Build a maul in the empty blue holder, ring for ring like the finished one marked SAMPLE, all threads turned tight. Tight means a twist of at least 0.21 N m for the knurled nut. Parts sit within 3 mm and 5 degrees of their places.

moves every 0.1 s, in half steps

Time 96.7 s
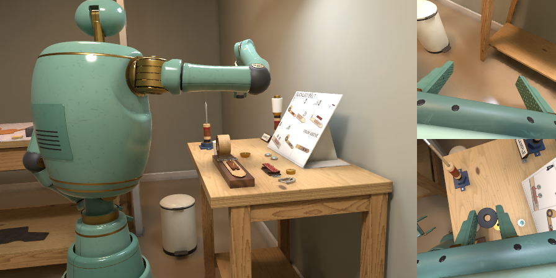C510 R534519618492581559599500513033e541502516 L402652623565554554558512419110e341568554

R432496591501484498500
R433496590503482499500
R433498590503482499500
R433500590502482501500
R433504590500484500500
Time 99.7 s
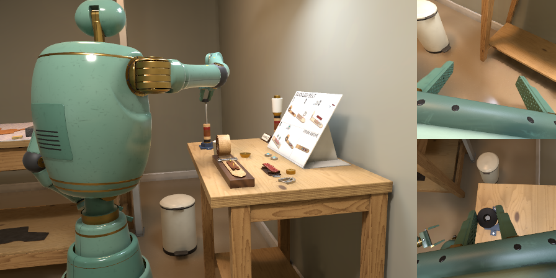C510 R497525671475580554591500541033e510498571 L402653623565554554558512419110e341568554

hold
hold
R498514499
R500532500
R501554498
R501568498
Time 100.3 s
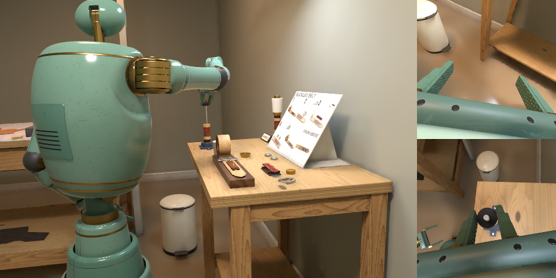C510 R497531671475580554591500541033e511502570 L402653623565554554558512419110e341568554

R499580497
R498582499
R498572499
R498558499
R499536497
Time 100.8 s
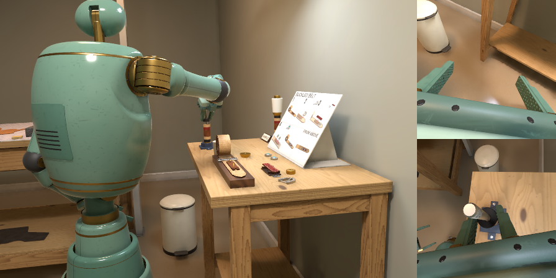C510 R497551671475580554591500541033e510512569 L402653623565554554558512419110e341568554

R499518497
R501506498
hold
hold
R498502499497500501521
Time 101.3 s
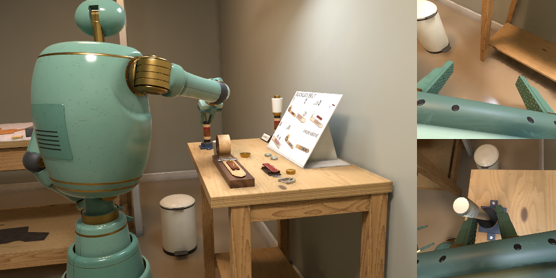C510 R497552671475580555591500541033e510513568 L402653623565554554558512419110e341568554

R498500499
R500496500500500500500
R501492498
R506488487
R513482473500500500508e528506473
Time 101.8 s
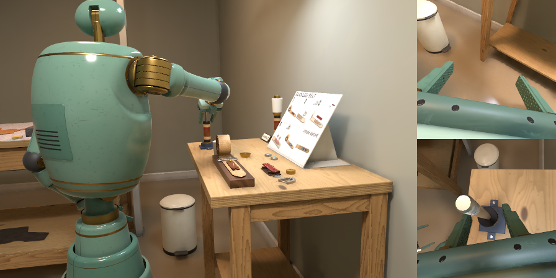C510 R497552670475580554591500541054e511513568 L402653623565554554558512419110e341568554

R529476450
R546474432500500500505
R562484421
R573496419
R577500417
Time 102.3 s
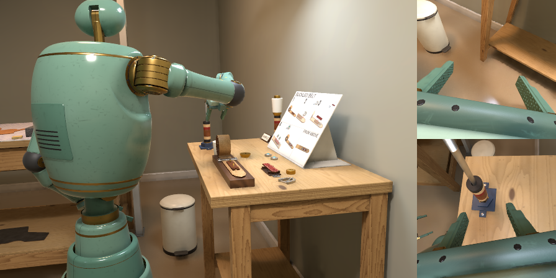C510 R510547653476580555591499541067e526514551 L402653623565554554558512419110e341568554

R578498415
R578500413
R574506410
R569518411
R563534412
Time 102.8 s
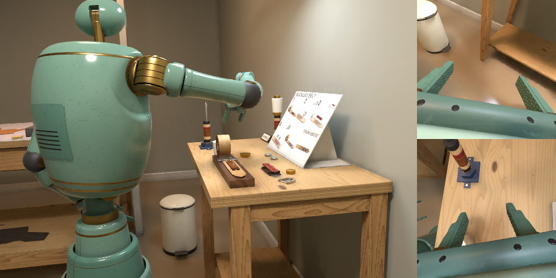C510 R530549631476580555591499541067e536515529 L402652623565554554558512419110e341568554

R554552416499500502500
R542568420
R528580430
R517582442
R509568458
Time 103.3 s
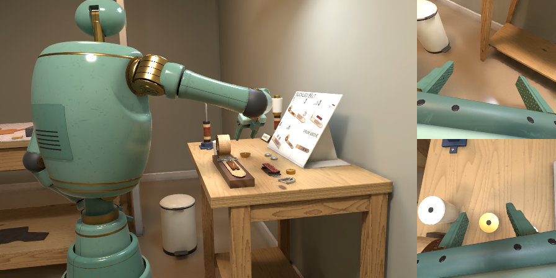C510 R539564613476580555591500541067e537521511 L402652623565554554558512419110e341568554

R503546473
R502522487
hold
hold
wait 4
R499498502
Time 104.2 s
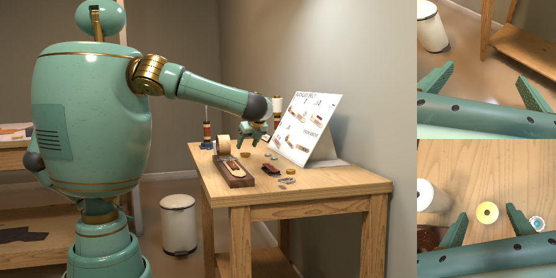C510 R540573608476580554591500541067e537523508 L402653623565554554558512419110e341568554

hold
hold
hold
R496514502
R493528507
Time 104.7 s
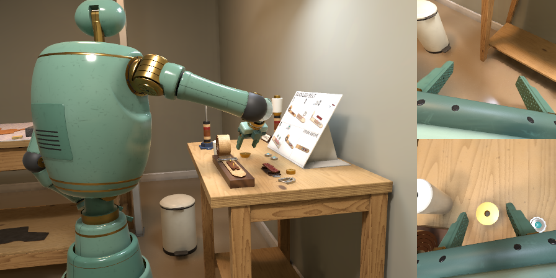C510 R540575609476580554591500541067e536523509 L402652623565554554558512419110e341568554

R492540509
R492542509
R494532506
R497518501500500500468
hold
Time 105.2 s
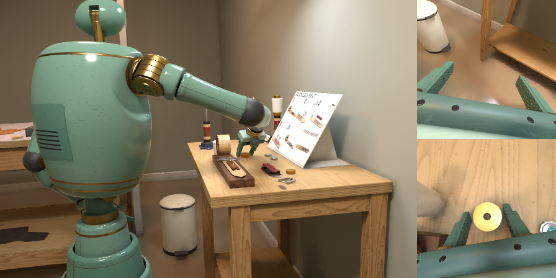C510 R539582610475580554591500541046e535527511 L402652623565554554558512419110e341568554

hold
R500498500
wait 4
R500484500
R501464503
R501434510
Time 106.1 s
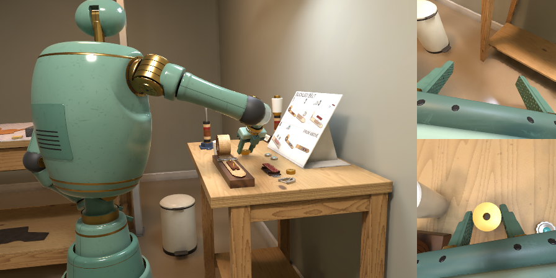C510 R539578611475580554591500541046e535526511 L402652623565554554558512419110e341568554

R499412519
R502398530
R500396539
R498396547
R492398552
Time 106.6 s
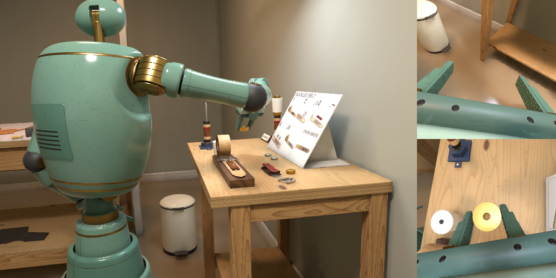C510 R539555619475580554591500541046e538516518 L402653623565554554558512419110e341568554

R484402557
R472410563
R459422569
R449430572
R438440574
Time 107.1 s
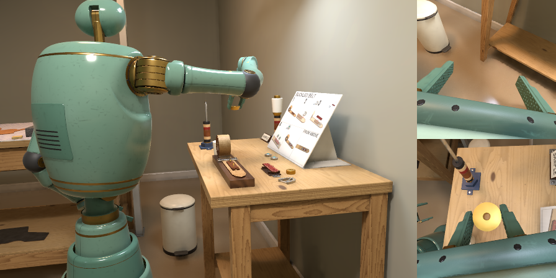C510 R529531637475581554591501541046e535506536 L402653623565554554558512419110e341568554

R431448574
R423456571e463480574
R421460568501500498500
R419468564
R422474559
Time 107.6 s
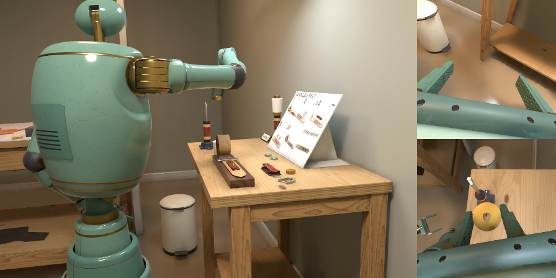C510 R511522654475581553591500541046e525500555 L402653623565554554558512419110e341568554

R438480543
R458486527
R481494511
hold
R500498500
hold
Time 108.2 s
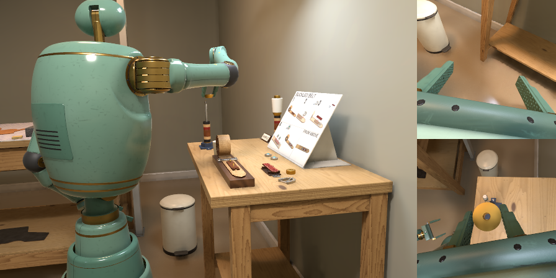C510 R501520660476581554591500541046e520497562 L402653623565554554558512419110e341568554

hold
hold
hold
R499498497
R501498496
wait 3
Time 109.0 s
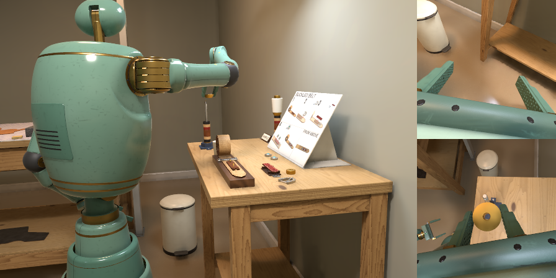C510 R502519660475581554591500541046e520497562 L402653623565554554558512419110e341568554

R495498511
R489500524
R481500535
R482500538
R486504532
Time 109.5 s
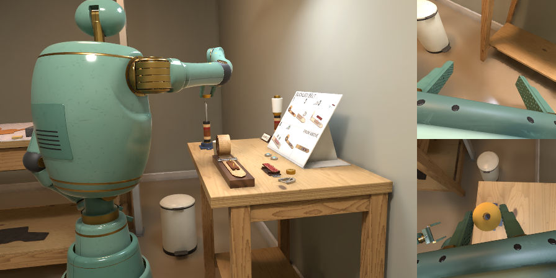C510 R498520668475581554591500541046e514496568 L402653624565554554558512419110e341568554

R489512519
R493516510
R495516504
R499514502
R500510500
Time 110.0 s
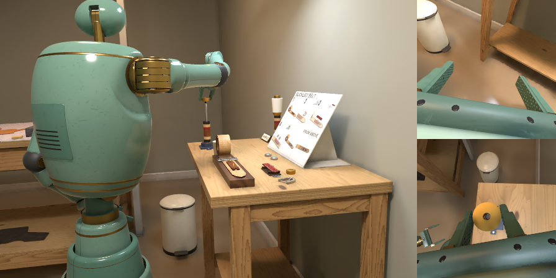C510 R497524670475581554591500541046e511497570 L402653623565554554558512419110e341568554

R499506497
hold
hold
hold
R500516500
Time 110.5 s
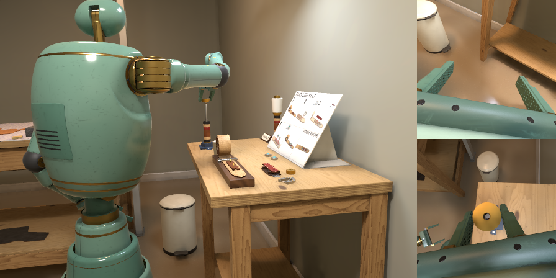C510 R497525670475581554591500541046e511498570 L402653623565554554558512419110e341568554

R500538500
R500564500
R499580497
R499586497
R499576497
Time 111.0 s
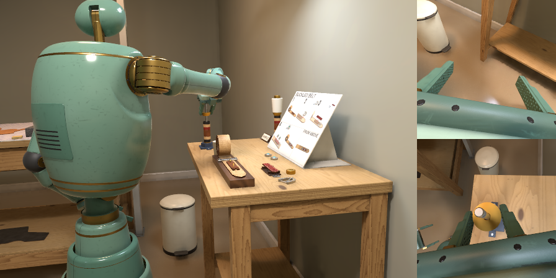C510 R497544670475581554591500541046e511507569 L402653623565554554558512419110e341568554

R499550497
R498524499
R498506499
hold
hold
hold
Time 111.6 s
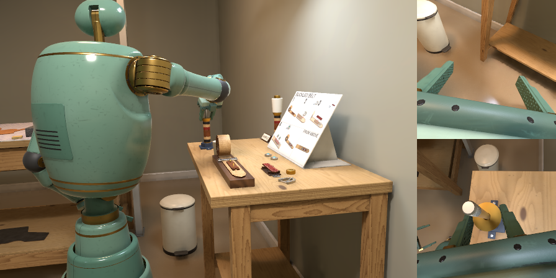C510 R497549670475580554591500541046e511511568 L402653623565554554558512419110e341568554

R499500497500500500521
R499498497
R500496500
R501494498
R506488487
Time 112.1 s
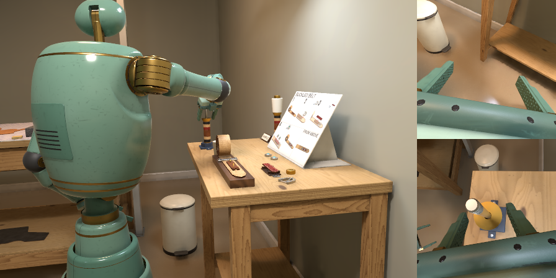C510 R497548670475580554591500541067e511511568 L402653624565554554558512419110e341568554

R512478472e528504476
R522460452500506500500
R528446437499512502510
R530430433498522503500
R527424438497532505514
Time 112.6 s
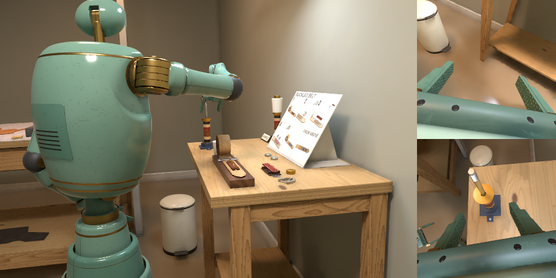C510 R503538657480580556594501533077e523509557 L402652623565554554558512419110e341568554

R523422443496538507500
R523426443494540506500
R523432443494540506500
R523438443496538507500
R523444443496538507500
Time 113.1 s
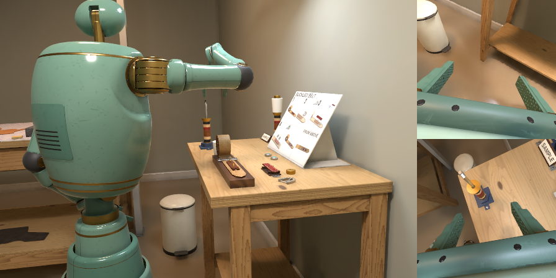C510 R510518641497582557600507496082e531500546 L402653623565554554558512419110e341568554

R523448443494540506500
R523454443495540504500
R522458442495540504500
R523464443496538507500
R521468447496536507500
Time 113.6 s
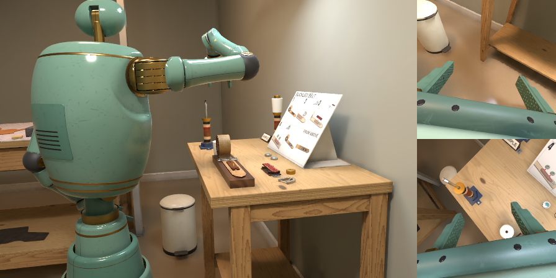C510 R516508626512584553592511462082e535491538 L402653623565554554558512419110e341568554

R516476458495528504500
R509484472496520502500
R504492486
R503496495500504500500
hold
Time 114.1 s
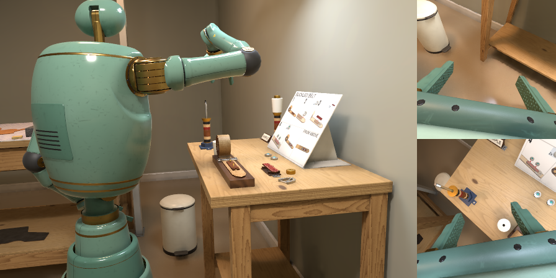C510 R518505621517585550586512450082e536488535 L402653623565554554558512419110e341568554

R500500500
hold
hold
hold
R499500502
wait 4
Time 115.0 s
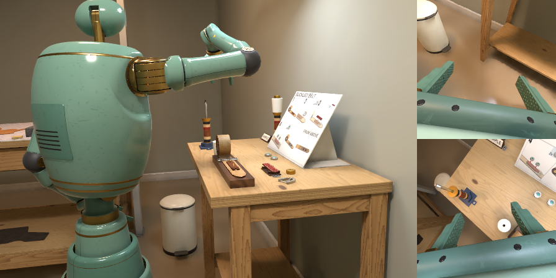C510 R518505622517585550586512450082e536488535 L402653623565554554558512419110e341568554

B503504500
B507512500
B512522500
B518531500
B523538499
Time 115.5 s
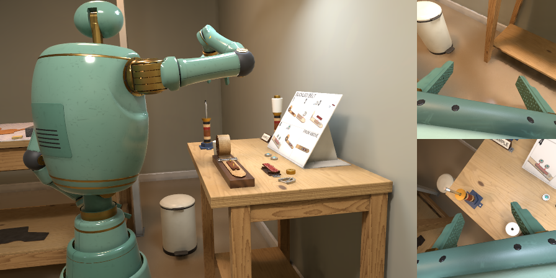C510 R513505630517585550586512451082e532488544 L398652632565554554558512419110e337568562

R499500502 B526544499
B528550499
B530553499
B532554499
B532554499
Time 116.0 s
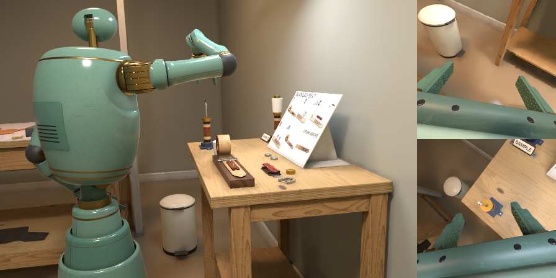C510 R500505660517585550586512450082e519488570 L384653662565554554558512419110e325568589

B530553499
B528549499
B525543499
B522537499
B517529499
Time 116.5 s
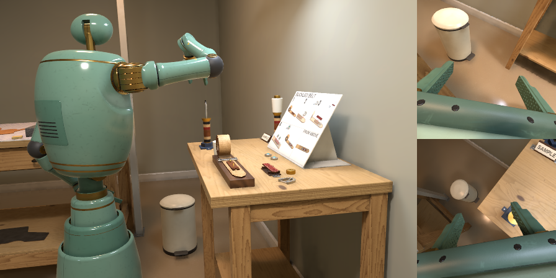C510 R489505683517585549586512450082e508488594 L373653686565554554557512419110e313568615

B512520500
B506511500
hold
hold
hold
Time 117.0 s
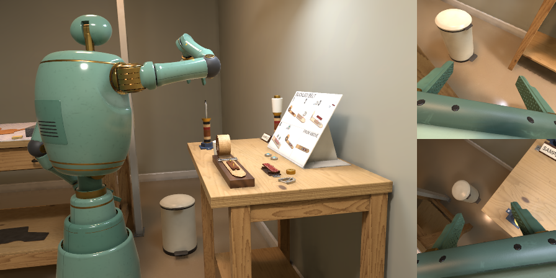C510 R487505687517585550586512450082e505488600 L371652690565554554557512419110e310568621

hold
hold
hold
R501498496
R498498484499506502500
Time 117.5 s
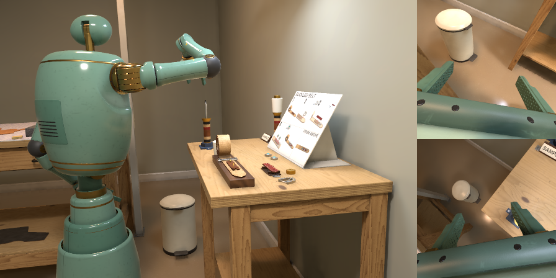C510 R487505686517585549585512449082e505488600 L371653690565554554557512419110e310568621

R496496466499514502500
R496494442498526503500
R496492423497534505500
R496492416497538505500
R497494414495538504500
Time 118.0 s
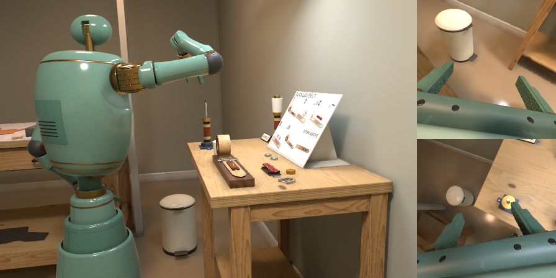C510 R486504669527587542569514429082e507485591 L371652690565554554557512419110e310568620

R498496417494538506500
R500498418494538506500
R501500419496538507500e501476452
R503502420496540507500e498470448
R505504421494540506500e498474448
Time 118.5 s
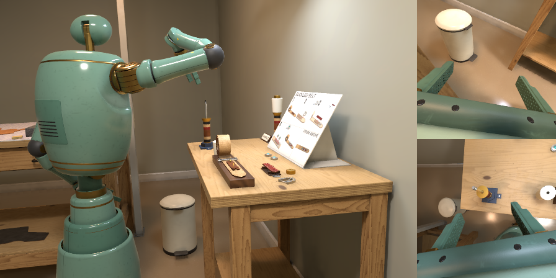C510 R487504648535589529540514409082e508480579 L371652690565554554557512419110e310568621

R507508425494538506500e496480452
R511512430494538506500e497486450
R516516433494540506500e497494457
R518526440494538506500e496498459
R521536444496538507500e497508457
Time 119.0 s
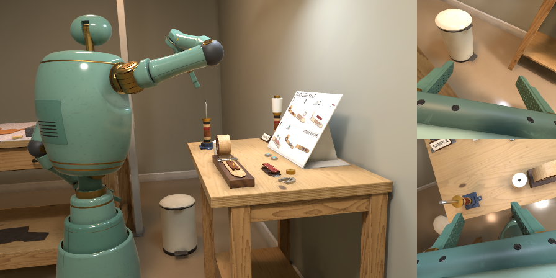C510 R491509631537592512506511401082e507477567 L371653690565554554557512419110e310568620

R526548447497538505500
R528560451495538504500
R532570456495538504500
R533576457495538504500
R535584458497538505500
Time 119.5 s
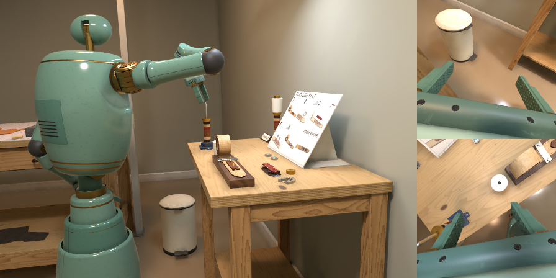C510 R499527619534594496471507404082e507486557 L371653690565554554557512419110e310568621

R536590461497538505500
R538596465495538504500
R538598468495538504500
R536598471497534505500
R532590473498530503500
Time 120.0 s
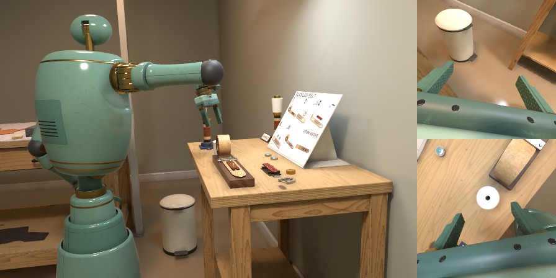C510 R508552611526595483442501419082e506496550 L371653690565554554557512419110e310568621

R525570481499524502500
R518546488499516502500
R509522494
R501506498500502500500
hold
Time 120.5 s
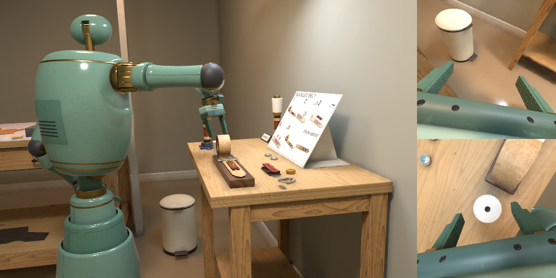C510 R511560609523595479433500425082e506499549 L371652690565554554557512419110e310568621

hold
R500500500
hold
R501504498
R502514497
R506528492
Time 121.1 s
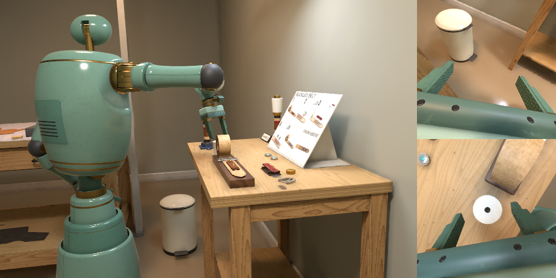C510 R512563609523595479433500425082e506499549 L371653690565554554557512419110e310568621

R508540488
R509544489
R507540493
R502528497
R500516500
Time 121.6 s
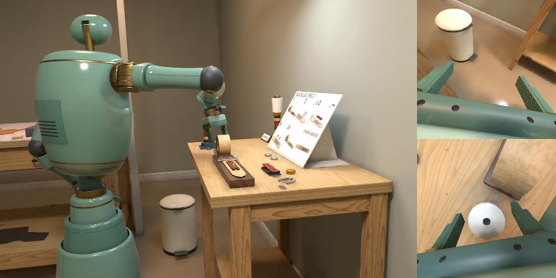C510 R514572607523595479433500425082e505501548 L371653690565554554557512419110e310568621

R500508500500500500463
R500502500
R498498499
hold
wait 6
R500496500
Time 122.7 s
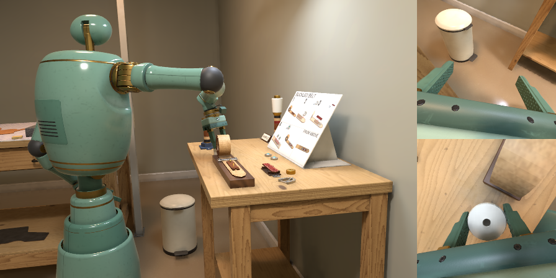C510 R513573607523595479433500425057e506502549 L371652690565554554557512419110e310568621

hold
hold
hold
R499484502
R498466503500496500500
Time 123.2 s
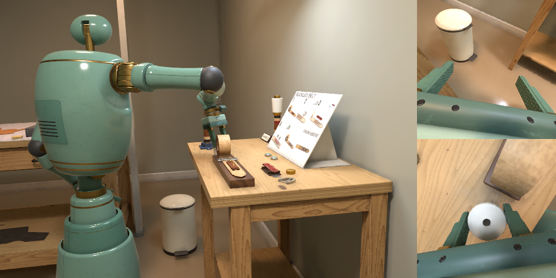C510 R514570607523595479434500425057e505501549 L371653690565554554557512419110e310568621

R497442512500486500500
R493426522500476500500
R492428530500468500500
R492440533500464500500e506480513
R492450533500462500500e505478518
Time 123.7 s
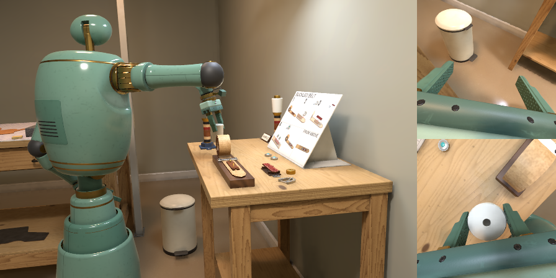C510 R512554613528595486455500411057e506497549 L371653690565554554557512419110e310568620

R491450535500462500500e505482518
R489452534500462500500
R491452535500464500500
R491454535500464500500
R491456535500462500500
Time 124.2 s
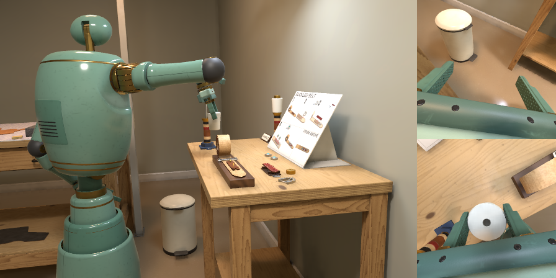C510 R509542622531595496487500401057e507493554 L371652690565554554557512419110e310568620

R491458535500462500500
R491458535502462501500
R488458535502462501500
R488460535500462500500
R489464534500462500500
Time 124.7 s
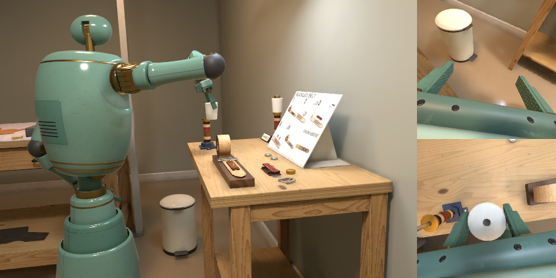C510 R507532631530595507522500402057e508489558 L371652690565554554557512419110e310568620

R489464534500462500500
R489466534500462500500
R488466535500462500500
R489468534502464501500
R488470533502464501500
